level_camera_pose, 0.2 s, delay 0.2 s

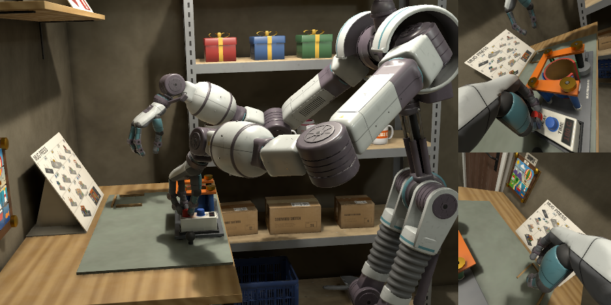R -302 404 1921, 0 100 0, -86 0 -51, 34, tips 21 31 153, 34 85 155, 9 85 155. L -148 525 1610, -1 100 -1, 77 0 -64, 12, tips 21 -39 153, 34 -71 155, 9 -73 155. Base. Camera 623, -1 22 98, 100 3 0
R424601730500600500414500449034t500500500i500500500m500500500 L463631653499600499577500436012t500500500i500500500m500500500 B500500500

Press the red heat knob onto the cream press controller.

L463633653499600499577500436000t502481494i498510496m500510496
